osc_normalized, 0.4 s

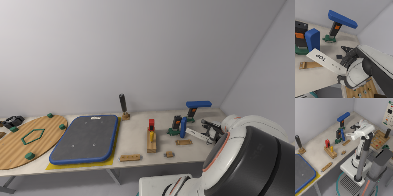R 352 -293 935, -10 8 -99, 79 -61 -12, 39, tips 22 35 177, 34 95 178, 9 94 178, -14 61 79, -31 59 72. Base. Camera 26 150 1566, 79 -5 -62, -7 -100 0

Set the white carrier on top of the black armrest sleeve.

[-0.029, -0.014, 0.134, 0.001, 0.009, -0.396, 0.64, 0.000, 0.000, 0.000, 0.000, 0.000, 0.000, 0.000, 0.000, 0.000, 0.000, 0.000, 0.000, 0.000, 0.000, 0.000, 0.000, 0.000, 0.000]
